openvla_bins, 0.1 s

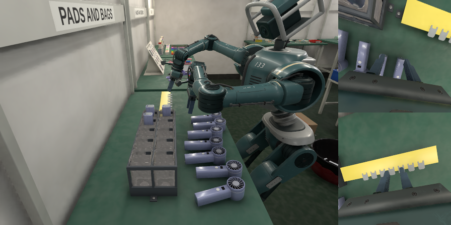R 3 -143 1207, -32 84 43, 1 -45 89, 28. L 104 -20 1023, -14 88 45, -3 -45 89, 52. Base. Camera 1351, -2 -89 -45

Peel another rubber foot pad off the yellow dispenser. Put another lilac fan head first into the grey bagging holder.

129 126 141 128 128 128 64 131 128 133 128 134 115 121 128 128 128
